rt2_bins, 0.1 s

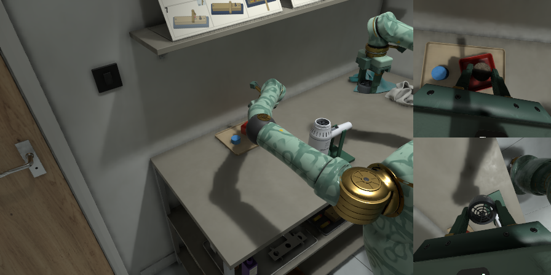R 560 -89 278, 1 -2 -100, -100 -7 -1, 55. L 767 251 102, 56 11 -82, 19 -98 0, 40. Base. Camera -269 629 802, 80 -11 -59, -20 -98 -8

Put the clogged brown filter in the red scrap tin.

0 128 128 128 128 128 128 149 128 129 123 128 128 128 164 128 128 128
